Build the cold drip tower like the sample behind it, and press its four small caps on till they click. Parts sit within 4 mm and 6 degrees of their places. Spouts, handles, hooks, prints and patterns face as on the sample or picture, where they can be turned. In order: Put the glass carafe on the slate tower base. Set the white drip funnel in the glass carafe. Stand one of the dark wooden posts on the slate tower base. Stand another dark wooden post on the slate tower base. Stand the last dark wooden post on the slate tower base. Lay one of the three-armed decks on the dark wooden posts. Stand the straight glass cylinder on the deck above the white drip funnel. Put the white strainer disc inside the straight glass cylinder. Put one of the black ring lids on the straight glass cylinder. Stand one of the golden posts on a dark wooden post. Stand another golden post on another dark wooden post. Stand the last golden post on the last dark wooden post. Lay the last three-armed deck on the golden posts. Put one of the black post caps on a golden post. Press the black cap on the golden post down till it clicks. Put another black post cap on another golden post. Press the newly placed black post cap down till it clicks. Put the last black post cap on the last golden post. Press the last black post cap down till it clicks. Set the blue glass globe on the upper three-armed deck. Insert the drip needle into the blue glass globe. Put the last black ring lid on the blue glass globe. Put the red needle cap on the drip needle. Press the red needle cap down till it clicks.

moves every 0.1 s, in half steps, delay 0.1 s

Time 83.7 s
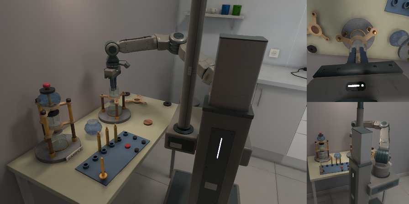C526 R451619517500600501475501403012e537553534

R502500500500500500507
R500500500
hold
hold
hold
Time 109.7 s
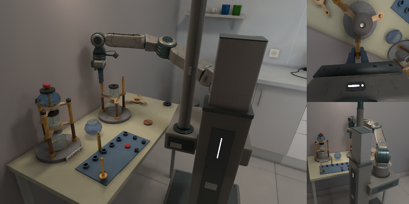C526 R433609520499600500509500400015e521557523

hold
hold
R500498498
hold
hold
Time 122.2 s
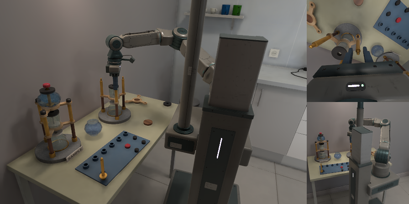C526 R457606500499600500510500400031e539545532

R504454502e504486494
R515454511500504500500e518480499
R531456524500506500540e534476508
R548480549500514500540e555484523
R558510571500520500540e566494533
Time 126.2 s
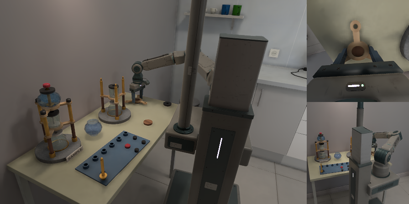C526 R481658567500600501442500418068e564573553

R500486500
R500468498500502500500
R498440496500504502500
R496420492500508500500e506458492
R493404486500514500500e503450488
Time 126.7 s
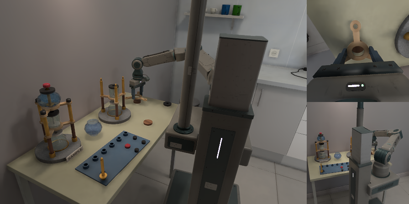C526 R480646566499600501439500420068e565567552

R489400479500518500500e499444484
R487396473500518500500e493444482
R484398467498518498500e489446477
R480402463498520498500e483448475
R476404459500520500500e481450473
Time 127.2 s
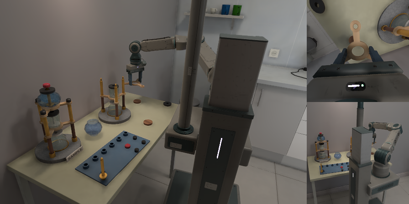C526 R476619559500600500426500432068e563552546

R472410453500520500500e477454471
R469416444500518500500e472456468
R461424436500518500500e466460466
R458434428500520500500e460466464
R452452419498520500500e454474464
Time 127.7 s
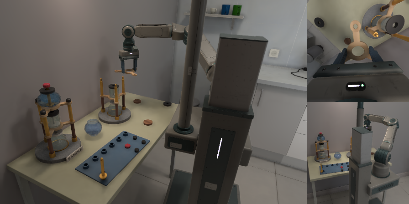C526 R467598543500600501415500447068e555541537

R450470415498520500500e450482463
R449490411500520500500e448490465
R451506411500518500500e450498467
R460520424500514500500e457504476
R471528444500510500500
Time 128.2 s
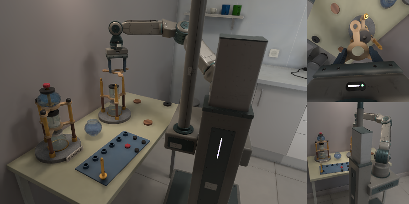C526 R454596521500600500408500462068e541538529

R484526467500506500500
R493518484
R498510496
hold
hold
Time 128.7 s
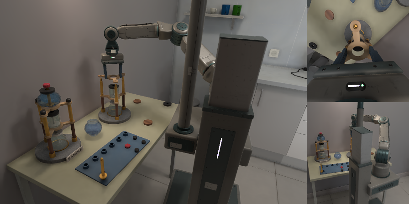C526 R451600516500600500407500464068e538540527

hold
hold
hold
R500502500
R500506500
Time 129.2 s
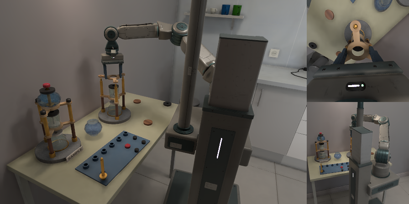C526 R451600516500600500407500464068e538540528

R500510500
R500512500
R500512500
R500510500
R502510500
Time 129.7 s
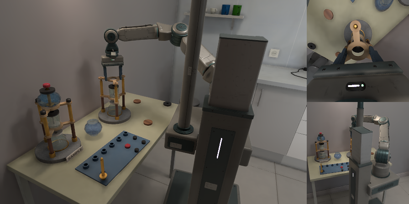C526 R451603516500600500407500464068e538541528

R502510500
R500510500
R500510498
R500508498
hold
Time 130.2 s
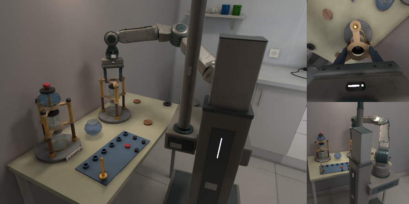C526 R451606516500600500407500464068e538541529

hold
R502500502500500500515
hold
R500500500
hold
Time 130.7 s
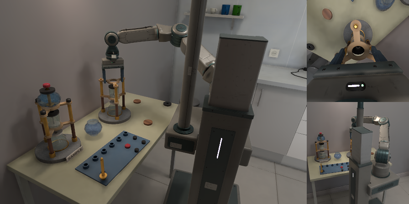C526 R451606516500600500407500464083e538541529

hold
hold
R502484500
R504466494e504490496
R514452469500496500500e512478493
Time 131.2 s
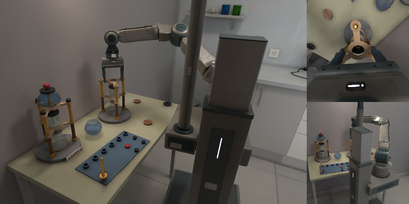C526 R451603516500600500407500464083e539540528

R527452441500488500460e519468489
R538472418500482500460e523466489
R545500404500476500463e518474491
R545526402500474500500e510486495
R545542404500474500500e502496498
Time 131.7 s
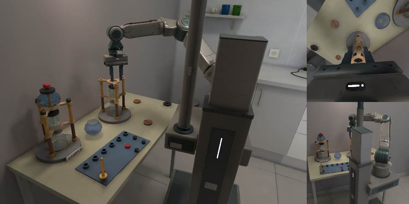C526 R461599494499600500414500449036e543533526

R547556414500474500500e496504502
R546568420500474500500
R544576428498474500500
R543582434498474500500e476522501
R543588440500474500500e472530503
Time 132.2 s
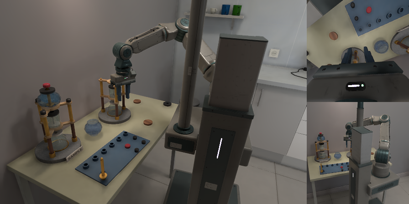C526 R473618473499600500429499429036e540536526

R543592448500474500500e468534500
R542594454500474500500e464536498
R542594460500474500500e464538498
R536588468500478500500e464540496
R527574477500484500500e470538496
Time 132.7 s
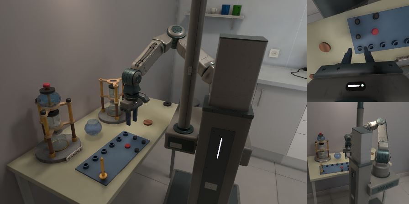C526 R484643461499600500448500415036e530546525

R517550489500492500500
R510530495
R504512498
hold
hold
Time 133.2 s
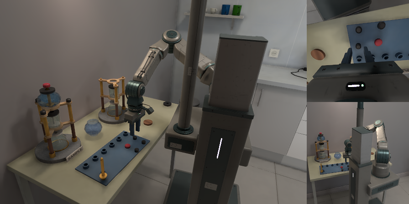C526 R486650459499600500451500413036e527549525

hold
hold
R500508500
R500518498
R500528498
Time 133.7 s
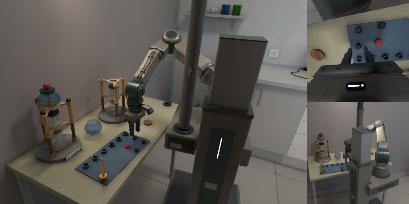C526 R486652459499600500451500413036e526550524

R500532498
R500526500
R500518500
hold
hold
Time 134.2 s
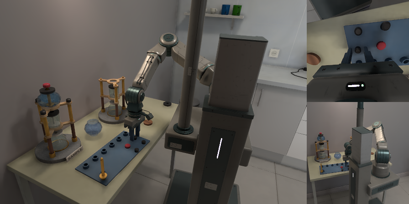C526 R486658459499600500451500413036e524554524

hold
R502500500500500500464
hold
R500500500
hold
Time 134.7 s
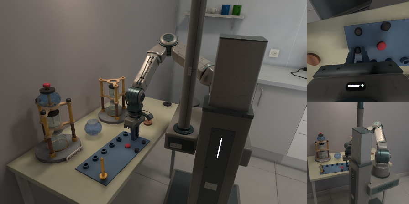C526 R486658459499600500451500413019e524553524

hold
hold
R500484500e506496504
R494466502
R478444509
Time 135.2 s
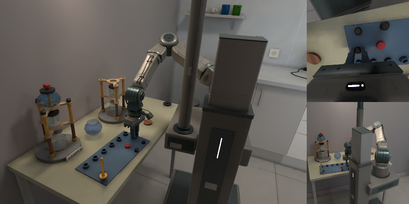C526 R485655459499600500451500413019e525552524

R461428516
R447418525e522474505
R438418533e518484507
R432422541e514486503
R431424547e510486499
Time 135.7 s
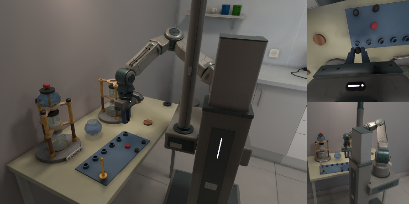C526 R471634467499600500451500413019e530546525

R433426551e506490498
R433430557e500494498
R435432561e496496496
R437436563e494498494
R438438567e490502491
